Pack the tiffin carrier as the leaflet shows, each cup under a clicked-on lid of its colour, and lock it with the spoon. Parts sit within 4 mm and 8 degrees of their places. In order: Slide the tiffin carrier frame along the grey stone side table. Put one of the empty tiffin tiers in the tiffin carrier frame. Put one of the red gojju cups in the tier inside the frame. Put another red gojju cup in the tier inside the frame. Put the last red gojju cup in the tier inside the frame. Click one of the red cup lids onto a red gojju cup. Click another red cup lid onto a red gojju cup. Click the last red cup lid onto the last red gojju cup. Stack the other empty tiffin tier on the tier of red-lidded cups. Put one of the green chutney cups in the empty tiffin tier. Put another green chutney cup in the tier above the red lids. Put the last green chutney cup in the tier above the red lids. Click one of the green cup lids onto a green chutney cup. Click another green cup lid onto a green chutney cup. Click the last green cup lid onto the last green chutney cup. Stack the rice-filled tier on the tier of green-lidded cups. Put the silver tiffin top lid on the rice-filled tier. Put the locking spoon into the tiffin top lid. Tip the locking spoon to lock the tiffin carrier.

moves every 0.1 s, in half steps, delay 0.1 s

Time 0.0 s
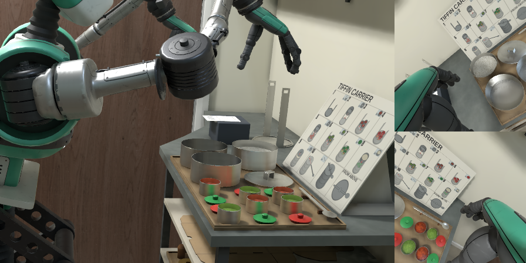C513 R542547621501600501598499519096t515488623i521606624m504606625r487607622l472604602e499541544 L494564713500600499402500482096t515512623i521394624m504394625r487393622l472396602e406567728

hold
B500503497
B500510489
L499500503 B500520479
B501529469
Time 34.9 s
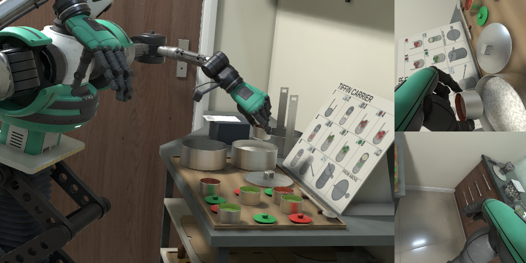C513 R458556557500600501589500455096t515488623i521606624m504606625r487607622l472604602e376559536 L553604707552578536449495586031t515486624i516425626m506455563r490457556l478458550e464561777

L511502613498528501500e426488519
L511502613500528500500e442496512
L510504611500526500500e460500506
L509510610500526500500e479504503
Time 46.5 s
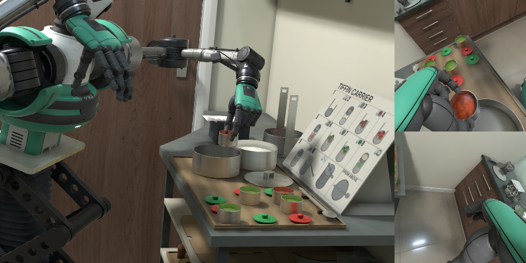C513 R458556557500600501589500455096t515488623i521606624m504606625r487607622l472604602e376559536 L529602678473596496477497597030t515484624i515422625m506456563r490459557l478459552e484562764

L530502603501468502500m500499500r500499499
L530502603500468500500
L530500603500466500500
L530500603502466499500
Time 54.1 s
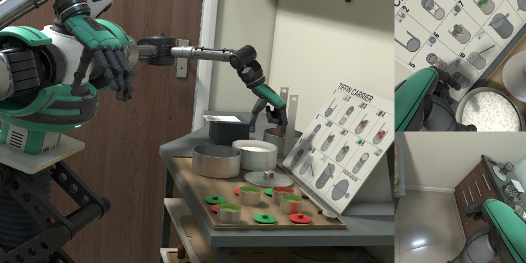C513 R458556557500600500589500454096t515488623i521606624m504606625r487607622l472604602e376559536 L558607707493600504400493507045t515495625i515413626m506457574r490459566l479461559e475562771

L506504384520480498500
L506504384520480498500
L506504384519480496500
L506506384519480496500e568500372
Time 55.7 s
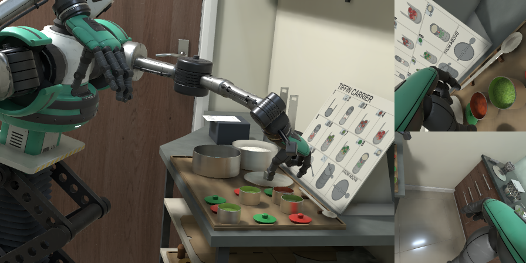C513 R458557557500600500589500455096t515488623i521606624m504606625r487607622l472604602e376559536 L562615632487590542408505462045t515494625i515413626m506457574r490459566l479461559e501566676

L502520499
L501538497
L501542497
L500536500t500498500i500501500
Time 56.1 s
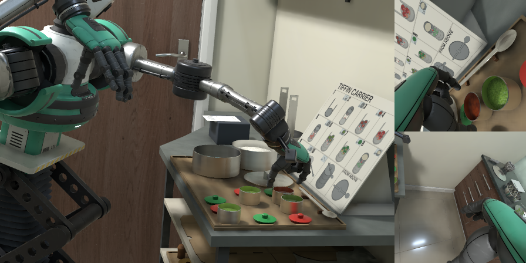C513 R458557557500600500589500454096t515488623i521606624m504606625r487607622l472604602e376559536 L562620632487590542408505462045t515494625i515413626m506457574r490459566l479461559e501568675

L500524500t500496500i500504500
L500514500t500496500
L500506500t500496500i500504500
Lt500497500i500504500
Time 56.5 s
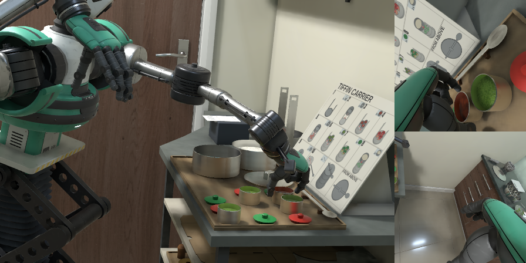C513 R458556557500600500589500454096t515488623i521606624m504606625r487607622l472604602e376559536 L562625632487590542408505462040t515491625i515416626m506457574r490459566l479461559e500571674

Lt500496500i500504500
Li500504500
Lt500497500i500505500
Lt500497500i500505500
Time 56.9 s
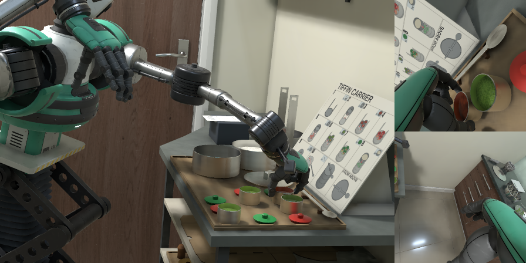C513 R458556557500600500589500455096t515488623i521606624m504606625r487607622l472604602e376559536 L562625632487590542408505462034t515487625i515421626m506457574r490459566l479461559e500571674

Lt500496500i500506500
Li500504499
L500494500t501491499i501509498m500500498r500500498l500500498
L500474500t501485498i501514497m500500497r500500497
L499452503m500500497l501500497
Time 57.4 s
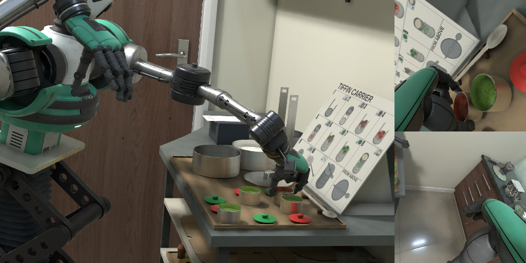C513 R458557557500600500589500455096t515488623i521606624m504606625r487607622l472604602e376559536 L562625632487590542408505462031t515487625i515424625m506457574r490459565l478461559e500571674

L498438513t501484498i501515498m500500497r500500497e515466523
L497434527500498500500m500500497r500500497l501499498e522464540
L498436554m500500497l500500498e529468569
L498442579500496500500m500500497r500500497l500500498e533472592
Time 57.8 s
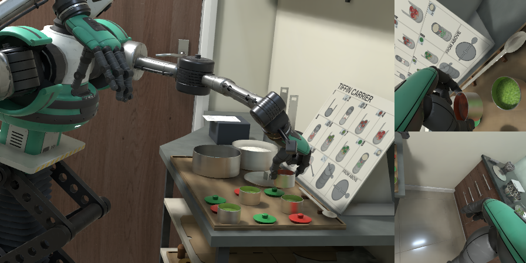C513 R458556557500600501589500455096t515488623i521606624m504606625r487607622l472604602e376559536 L562613634487590542408505462030t515486625i515424625m506457569r490459562l479460556e503565680

L498450595e528462603
L496466603499496503500m500500497r500499497l500499498e518452607
L495478606499494503500e506446604
L494492609501494502500e496446599
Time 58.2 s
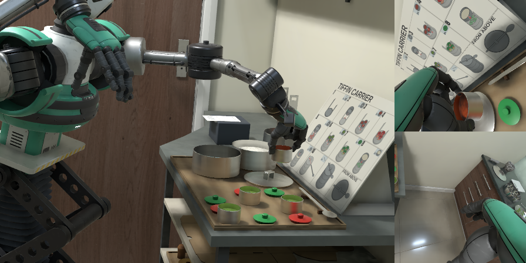C513 R458557557500600501589500455096t515488623i521606624m504606625r487607622l472604602e376559536 L561603653487590541409505460030t515486625i515424625m506457566r490459559l479460553e509557702

L494500609500494500500m500499498r499499498l500499498e488450594
L497502609e484470591
L497500609499496503500e480490591
L497500609501494502500e475500590
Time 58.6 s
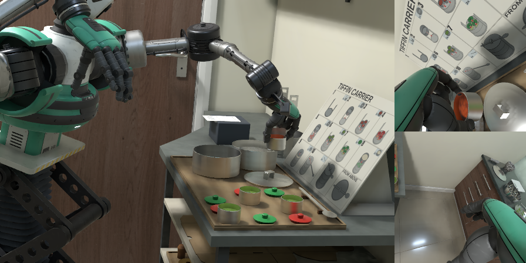C513 R458557557500600501589500455096t515488623i521606624m504606625r487607622l472604602e376559536 L561602677486590541410506456031t515486625i515424625m506456564r490458556l478459551e507547723

L496502608500494500500e470502586
L496502608500496500500e464504584
L496500608501496502500t500484497m500499499r500499500e460506580
L496500608501496502500e455506575
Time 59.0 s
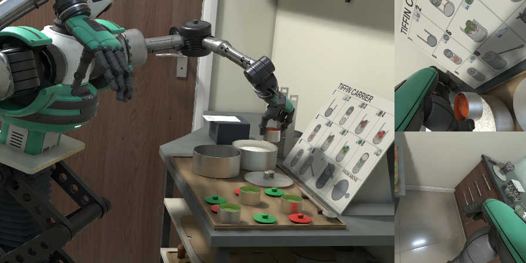C513 R458557557500600501589500455096t515488623i521606624m504606625r487607622l472604602e376559536 L560603700484590540412505453031t515486625i515424625m506456563r490458556l478458551e500547742

L496502608500496500500
L494500609500494500500
L494502609500494500500
L496504608502496499500
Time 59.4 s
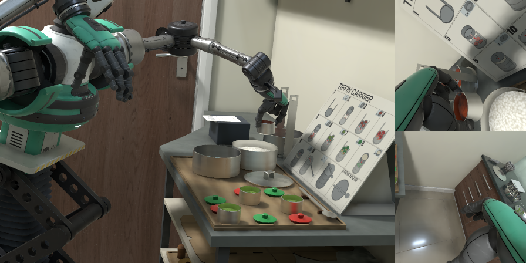C513 R458556557500600501589500455096t515488623i521606624m504606625r487607622l472604602e376559536 L559603724482590539413504450031t515485624i515424626m506455562r490457556l478458551e490550758

L496506608502496499500
L495510606500496500500
L496514599500496500500
L498514586
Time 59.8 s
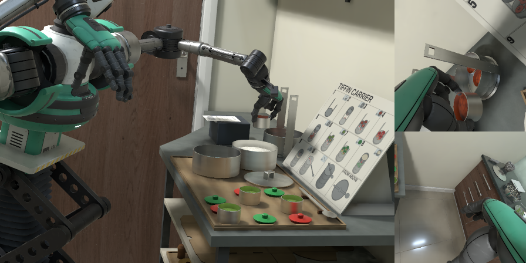C513 R458556557500600501589500455096t515488623i521606624m504606625r487607622l472604602e376559536 L558605747481590539415504448031t515485624i515424626m506455562r490457556l478458551e478555769

L498512565502498499500
L497508548
L498504524500498500500
hold
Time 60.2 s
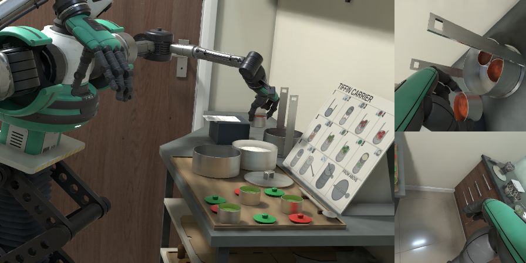C513 R458556557500600500589500454096t515488623i521606624m504606625r487607622l472604602e376559536 L558607762480590539416505446031t515485624i515424626m506455562r490457556l478458551e471558773

hold
hold
hold
L524498505
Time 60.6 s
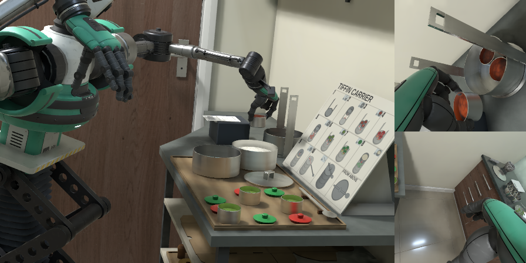C513 R458556557500600500589500455096t515488623i521606624m504606625r487607622l472604602e376559536 L558608763480590538416504446031t515485624i515424626m506455562r490457556l478458551e471559773

L545496511
L552496512502500499500
L552498512t500485498i502515497
L551498513e532486475
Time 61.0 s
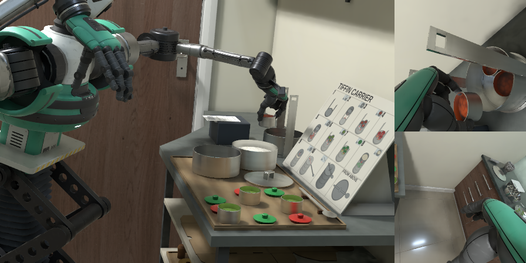C513 R458557557500600500589500455096t515488623i521606624m504606625r487607622l472604602e376559536 L567607765480590539416505446031t515485624i515424626m506455562r490457556l478458551e476557770

Re502502499 L548502512e531486474
L533514509
L517530506
L506534506
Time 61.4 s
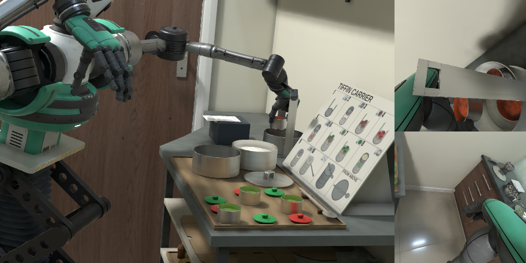C513 R458557557500600500589500455096t515488623i521606624m504606625r487607622l472604602e376559535 L575610768480590539416505446031t514485624i515424625m506455562r490457556l478458551e483555765

L497534504
L497520502
hold
hold
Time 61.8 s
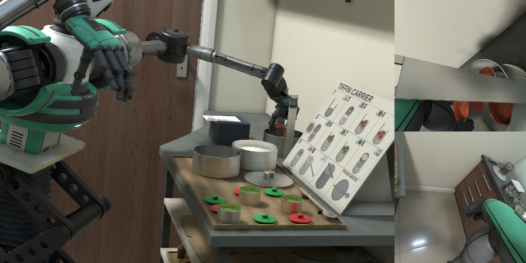C513 R458556557500600500589500454096t515488623i521606624m504606625r487607622l472604602e376559535 L575615768480590539416505446031t514486624i515424625m506455562r490457556l478458551e484557764

L499508498
L497518499
L498522501
L500524500
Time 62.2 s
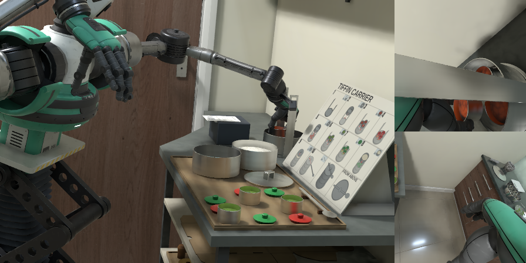C513 R458556557500600500589500455096t515488623i521606624m504606625r487607622l472604602e376559535 L575618768480590539416505446031t514486624i515424625m506455562r490457556l478458551e484557764

L500522500
L500522500
L500522500
L500522500t501489499i501511498
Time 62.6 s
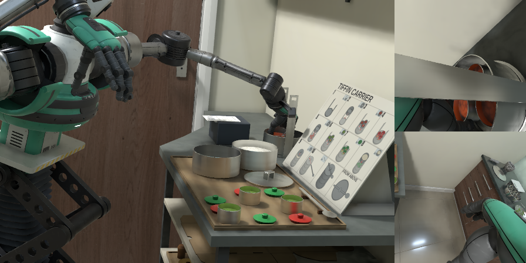C513 R458556557500600500589500454096t515488623i521606624m504606625r487607622l472604602e376559535 L575623768480590539416505446031t514486624i515424625m506455562r490457556l478458551e485558764

L500514500t500496500i500504500
Lt500501500i500499500
Lt500501500i500499500
Lt500502500i500498500
Lt500502500i500498500
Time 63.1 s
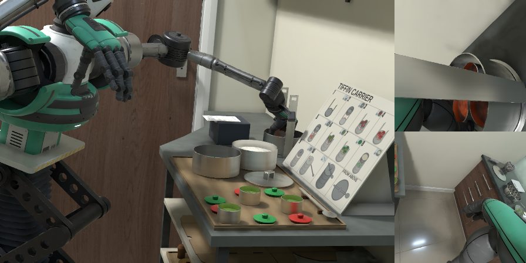C513 R458556557500600500589500455096t515488623i521606624m504606625r487607622l472604602e376559535 L575626768480590539416505446034t514488624i515422626m506455562r490457556l478458551e485559763

Lt500502500i500497500
Li500497500m500500501r500500501l500500501
Lt501499500m500501505r500500503l500501504
Lm500501506r500501503l500501503
Lm500500506r500502506l501502505
Lt501499500m500500506r500501504l500500503
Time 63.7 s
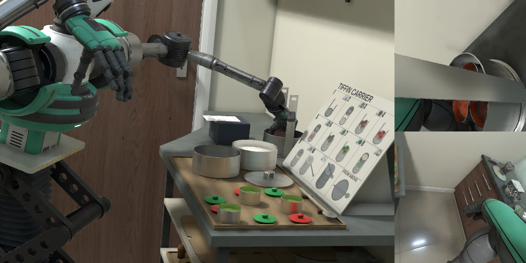C513 R458556557500600500589500454096t515488623i521606624m504606625r487607622l472604602e376559535 L575626768480590539416505446036t514489624i515419626m506456566r490458559l478459554e485559763

Lm500501505r500500504l500500503
L500496500t501502500i500497500m500501504r500500502l500500502
L500478500r500500502
L499458498t500502500i500498500r500500502
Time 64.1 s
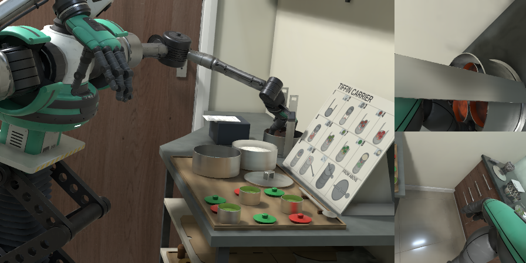C513 R458556557500600500589500454096t515488623i521606624m504606625r487607622l472604602e376559535 L575625768480590539416505446036t515488624i515418626m506456573r490459564l478460557e485559763

L497446499r500500502l501500501
L493446499r500501501
L476454493r500501501
L454468487l500501501
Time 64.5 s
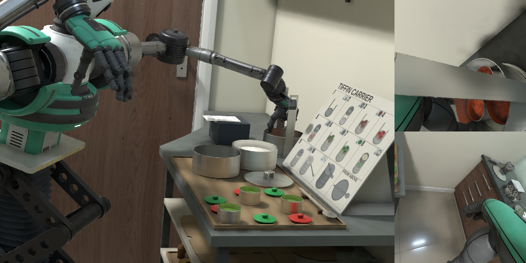C513 R458556557500600500589500454096t515488623i521606624m504606625r487607622l472604602e376559535 L575615768481590539416505446039t515490624i515416626m506456574r490459566l479460559e483557765

L440480483
L436488481
L447494484
L462496489
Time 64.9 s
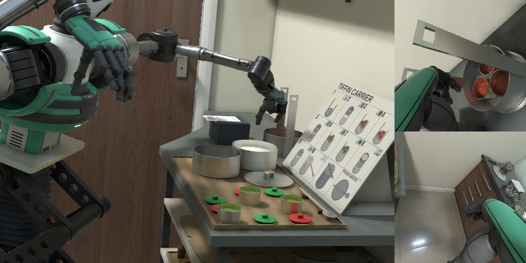C513 R458556557500600500589500455096t515488623i521606624m504606625r487607622l472604602e376559535 L563610764481590539416506446039t515490624i515416626m506456574r490460566l478461560e475558771

L480498493
L494500497
hold
hold
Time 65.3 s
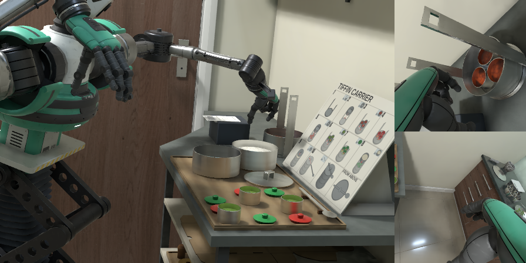C513 R458556557500600500589500454096t515488623i521606624m504606625r487607622l472604602e376559535 L558609763481590539416505446039t515490624i515416626m506456574r490460566l478461560e472559773

hold
Lt500502500i500497500
Lt500509501i500489501
Lt500516500i500483499
Lt500518499i500483498
